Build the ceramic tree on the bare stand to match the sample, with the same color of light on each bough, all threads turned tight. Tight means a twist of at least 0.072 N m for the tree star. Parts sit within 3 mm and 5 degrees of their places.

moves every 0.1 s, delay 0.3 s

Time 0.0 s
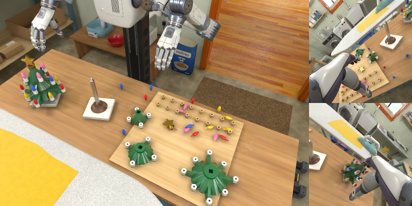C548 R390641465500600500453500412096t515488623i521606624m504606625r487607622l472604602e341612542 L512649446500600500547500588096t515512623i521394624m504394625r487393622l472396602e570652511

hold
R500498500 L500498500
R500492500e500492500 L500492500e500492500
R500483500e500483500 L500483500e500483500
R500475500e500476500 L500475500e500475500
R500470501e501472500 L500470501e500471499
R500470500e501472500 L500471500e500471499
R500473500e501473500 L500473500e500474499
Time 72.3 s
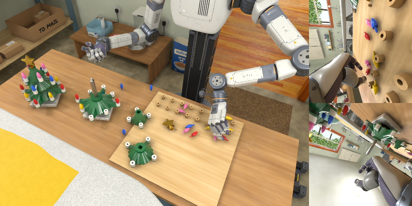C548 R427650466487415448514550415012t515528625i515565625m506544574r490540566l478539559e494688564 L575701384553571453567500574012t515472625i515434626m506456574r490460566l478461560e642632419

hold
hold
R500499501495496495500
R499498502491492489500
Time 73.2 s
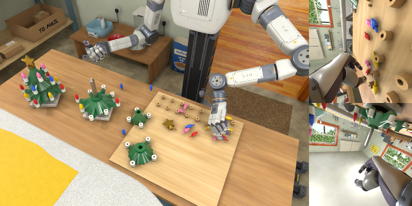C548 R425648468474412461537529412012t515528625i515565625m506544574r490540566l478539559e494689561 L575701384553571453567500574012t515472625i515434626m506456574r490460566l478461560e642632419

R498496503487489487500e498501491
R498496503486488487500e495499495
R498496503486488488500e495500493
R497497503486489487500e499502489
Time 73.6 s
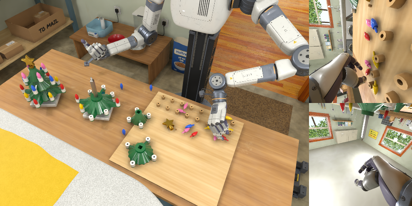C548 R423647469463412471553505415012t515528625i515565625m506544574r490540566l478539559e492689559 L575701384553571453567500574012t515472625i515434626m506456574r490460566l478461560e642632419

R498496503486489488500e498501491
R498496503485488488500e495499494
R498496504485488489500e496500493
R497497504485489488500e498501491
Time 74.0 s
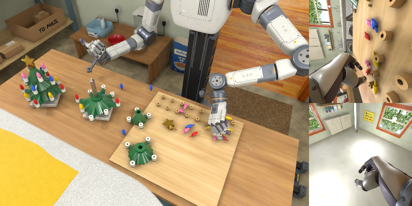C548 R422645471452415480564481426012t515528625i515565625m506544574r490540566l478539559e491689556 L575701384553571453567500574012t515472625i515434626m506456574r490460566l478461560e642632419

R497496503485489489500e496500494
R497496503485489489500e496500493
R497496503485488490500e499500490
R498496504484489490500e497500492
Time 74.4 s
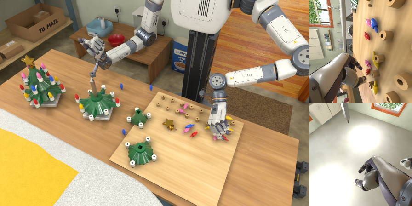C548 R421644473441420488570457443012t515528625i515565625m506544574r490540566l478539559e489689553 L575701384553571453567500574012t515472625i515434626m506456574r490460566l478461560e642632419

R498496504484489490500e496499493
R497496504484489490500e499501491
R497496504484489490500e499500491
R498496504483489490500e497500493
